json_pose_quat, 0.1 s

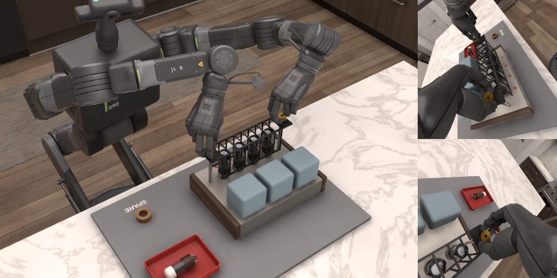R 528 -11 185, 1 0 -100, 44 -90 0, 17, tips 15 30 124, 24 63 126, 6 62 125, -10 42 56, -22 41 51. L 551 217 185, 0 0 -100, -4 100 0, 16, tips 17 -31 124, 24 -61 125, 6 -63 125, -10 -42 56, -22 -41 51. Base. Camera 1252 -613 1076, -57 47 -67, 64 77 -1
{"right": {"position": [0.528, -0.011, 0.185], "rotation": [0.000, 0.974, 0.228, 0.004], "gripper": 0.017, "thumb": [0.015, 0.030, 0.124], "index": [0.024, 0.063, 0.126], "middle": [0.006, 0.062, 0.125], "ring": [-0.010, 0.042, 0.056], "little": [-0.022, 0.041, 0.051]}, "left": {"position": [0.551, 0.217, 0.185], "rotation": [0.000, -0.019, 1.000, -0.001], "gripper": 0.016, "thumb": [0.017, -0.031, 0.124], "index": [0.024, -0.061, 0.125], "middle": [0.006, -0.063, 0.125], "ring": [-0.010, -0.042, 0.056], "little": [-0.022, -0.041, 0.051]}, "base": [0.000, 0.000, 0.000]}

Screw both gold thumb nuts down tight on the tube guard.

{"right": {"rotation": [0.001, 0.974, 0.228, 0.003], "gripper": 0.002, "thumb": [0.016, 0.038, 0.122], "index": [0.023, 0.057, 0.124], "middle": [0.006, 0.058, 0.123], "little": [-0.022, 0.042, 0.051]}, "left": {"position": [0.552, 0.217, 0.185], "rotation": [-0.002, -0.021, 1.000, -0.001], "gripper": 0.002, "thumb": [0.015, -0.041, 0.121], "index": [0.023, -0.055, 0.123], "middle": [0.006, -0.059, 0.123], "ring": [-0.011, -0.042, 0.056], "little": [-0.021, -0.041, 0.051]}}
